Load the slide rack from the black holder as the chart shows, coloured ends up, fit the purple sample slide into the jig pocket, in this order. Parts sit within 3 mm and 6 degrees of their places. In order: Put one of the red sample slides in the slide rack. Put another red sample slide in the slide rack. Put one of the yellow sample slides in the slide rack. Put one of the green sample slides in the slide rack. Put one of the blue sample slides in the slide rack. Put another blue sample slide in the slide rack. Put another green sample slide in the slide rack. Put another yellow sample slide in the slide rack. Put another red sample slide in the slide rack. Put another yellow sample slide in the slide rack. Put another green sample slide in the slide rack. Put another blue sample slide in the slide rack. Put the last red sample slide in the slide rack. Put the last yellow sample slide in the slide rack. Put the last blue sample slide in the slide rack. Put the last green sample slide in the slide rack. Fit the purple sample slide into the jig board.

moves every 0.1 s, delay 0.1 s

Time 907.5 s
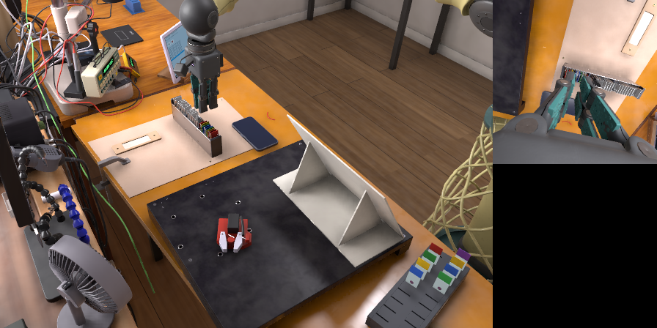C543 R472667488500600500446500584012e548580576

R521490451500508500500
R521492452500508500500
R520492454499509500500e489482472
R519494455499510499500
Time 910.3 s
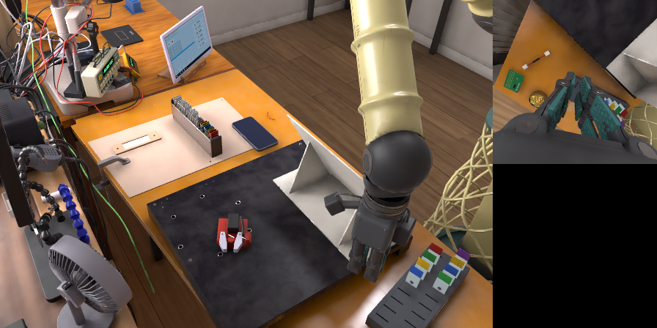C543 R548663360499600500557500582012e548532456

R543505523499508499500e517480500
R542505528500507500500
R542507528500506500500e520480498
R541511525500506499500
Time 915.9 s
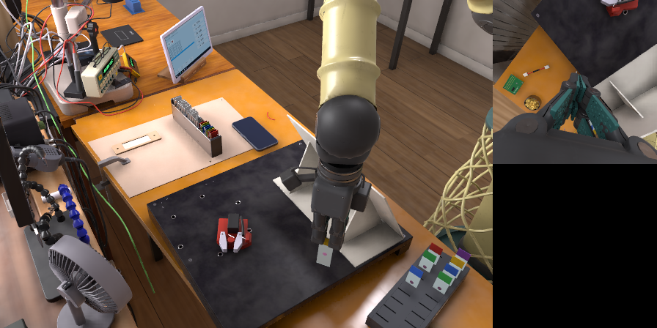C543 R528654371500600500540500592000e547529467

R473498544500488501500
R476499545501487500500e490506545
R477499546501487500500
R476499545501487500500e493509546
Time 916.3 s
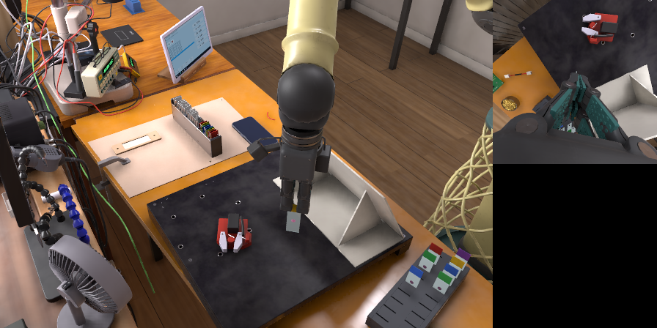C543 R517654390500600499521501598000e541532487

R475499544501487500500
R475498544501487500500e495512545
R476497544500487500500
R477498544500487500500e499513544
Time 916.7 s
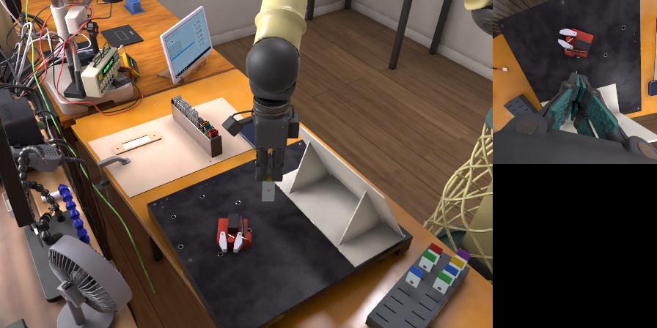C543 R506653410500600500501500600000e538537508

R477499544501487500500
R478499544501488501500e502515542
R478499545501488501500
R478499547501488500500e504517543
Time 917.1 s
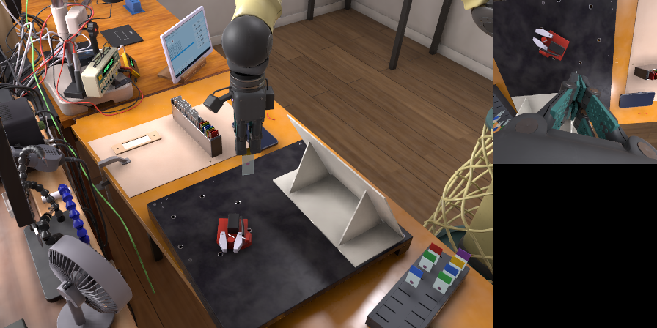C543 R496653429500600499482501598000e539543528

R477500548501489500500
R478500548501489500500e507519541
R480499546500489500500
R480499546501490501500
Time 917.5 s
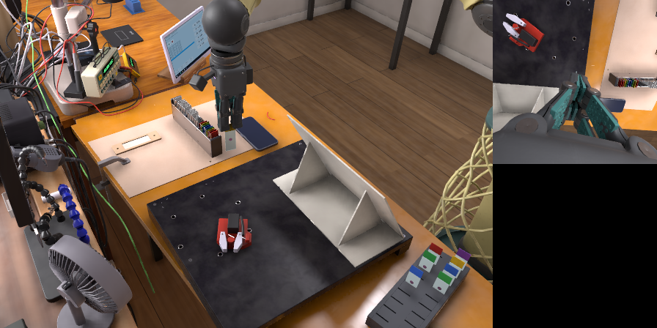C543 R486653450500600499465501594000e541551547

R480499546501491501500e510520535
R480498546501491500500
R479498548501492500500e511523532
R478498548501493500500
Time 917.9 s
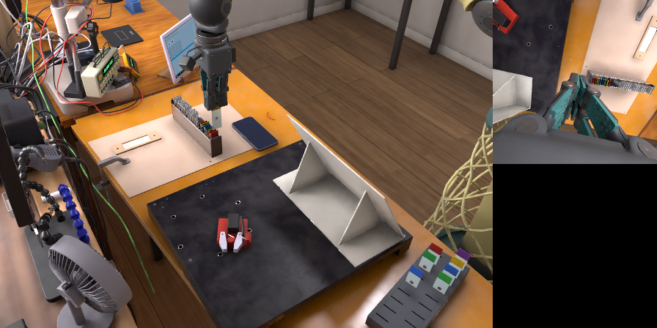C543 R478653471500600499452501588000e546561563

R479500547501493500500
R481503544501494501500e510523524
R483507541501496501500
R486514533
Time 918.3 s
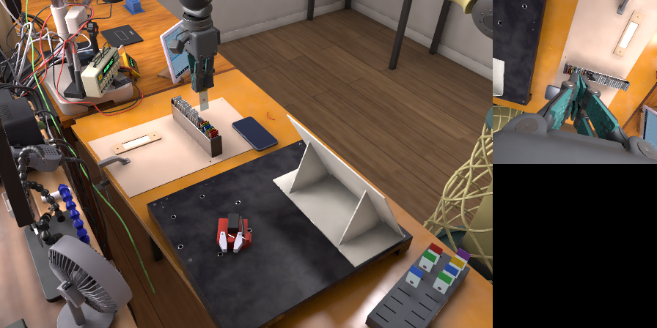C543 R469654491500600499444501583000e551571575

R489518523e502516509
R494519512
R498516504
R501512499
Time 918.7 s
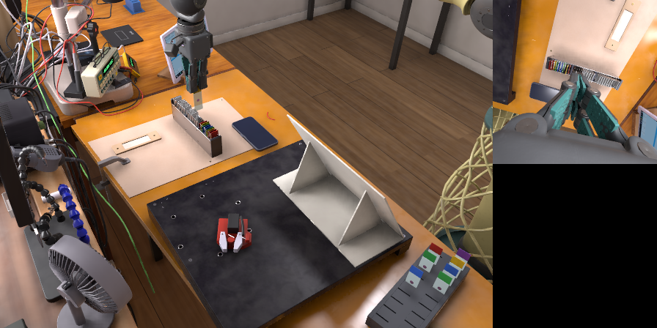C543 R465662500500600499443501582000e552579580

R503508497
R503506496
R503505497
R502502497
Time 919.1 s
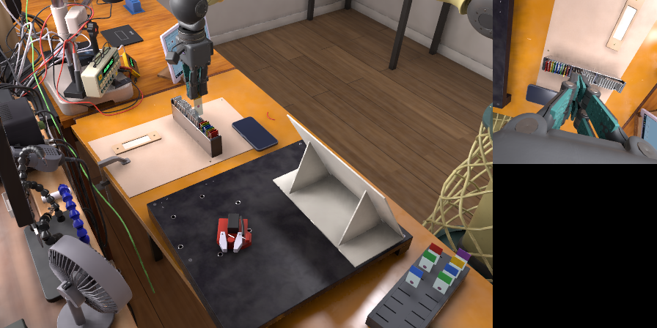C543 R465666501500600500443500582000e551578579

hold
hold
hold
hold
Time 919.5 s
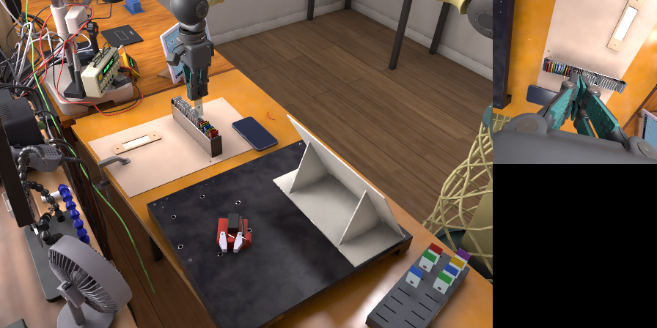C543 R465667500500600500443500582000e551578579

hold
R500502501
hold
hold
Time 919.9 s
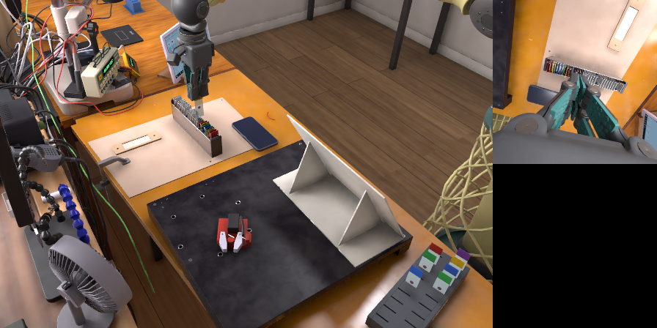C543 R465667500500600500443500582000e551578579

R499502501
hold
hold
R500501501
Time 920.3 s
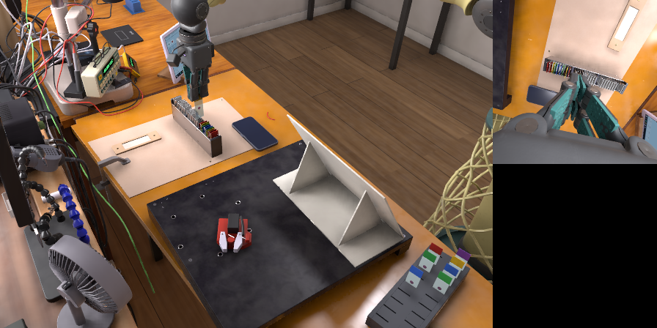C543 R465667500500600500443500582000e551579579

R500501501
R501502499
R502505498
R502505498
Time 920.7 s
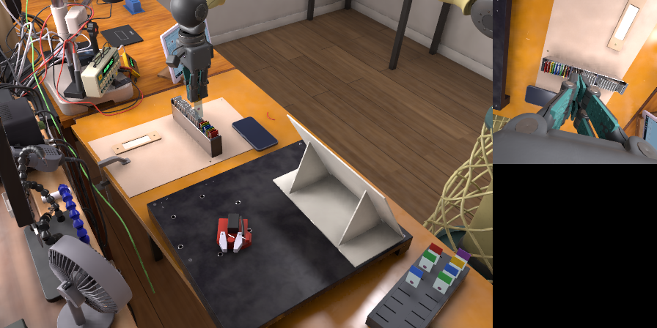C543 R465668500500600500443500582000e551579579

R501508499
R501511499e498507500
R500514500
R499517502
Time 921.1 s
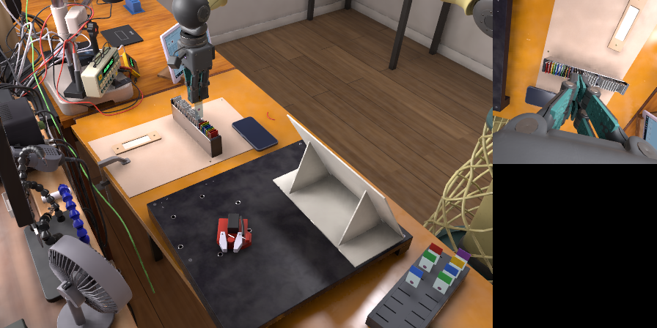C543 R465669499499600500443499582000e551579578

R499519503
R499508500
R502500498
hold
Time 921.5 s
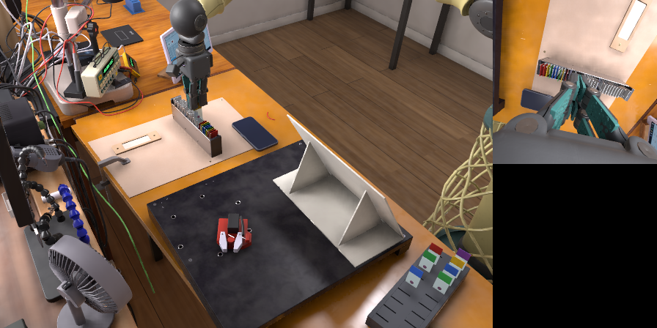C543 R464675500500600499443501582000e550581578

hold
hold
hold
hold
